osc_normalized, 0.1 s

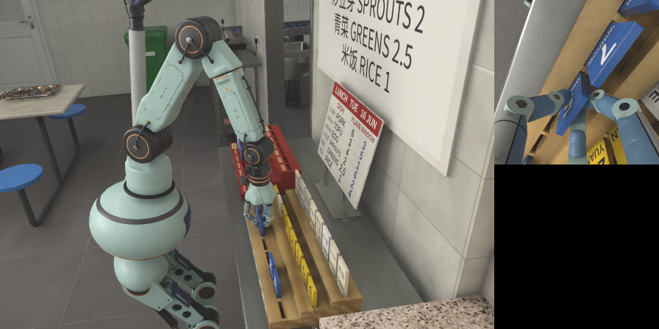R 298 -169 62, 0 0 -100, 100 1 0, 2, tips 0 -14 146, 6 4 144, -4 4 146. Base. Camera 170 -1198 815, 8 88 -46, 99 -12 -6

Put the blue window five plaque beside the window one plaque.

[0.000, 0.000, 0.054, 0.000, 0.000, 0.000, 0.62, 0.000, 0.000, 0.000, 0.000, 0.000, 0.000, 0.000, 0.000, 0.000, 0.000, 0.000, 0.000]
